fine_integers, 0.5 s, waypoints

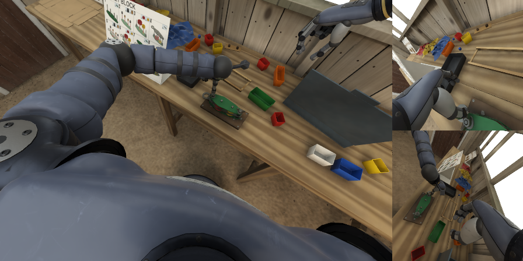R 579 -161 1183, 0 0 -100, 46 89 0, 24, tips 15 27 124, 23 66 126, 6 66 125, -10 40 66, -22 39 59. L 591 118 930, 1 0 -100, -82 -57 -1, 68, tips 15 -7 124, 24 -90 125, 6 -90 125, -10 -40 66, -21 -39 60. Base. Head 20 66. Camera 106 21 1479, 38 14 -91, 33 -94 0
57876,-16078,118309,-7435,-30523,0,2381,1514,2738,12445,2338,6622,12567,635,6615,12508,-982,4019,6586,-2158,3920,5928,59141,11813,93014,-27774,14580,-56,6812,1474,-711,12440,2350,-9025,12547,583,-9020,12492,-976,-4032,6592,-2145,-3889,5966,0,0,0,3405,11503

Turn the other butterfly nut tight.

57894,-16155,118286,-7434,-30520,-12,2408,1513,2757,12415,2337,6640,12571,672,6640,12495,-990,4006,6611,-2138,3921,5941,57732,10014,92917,-27802,14542,-42,7324,1834,-161,12455,2347,-9045,12546,581,-9039,12493,-1014,-4005,6625,-2104,-3863,5911,-9,0,2,3399,11500
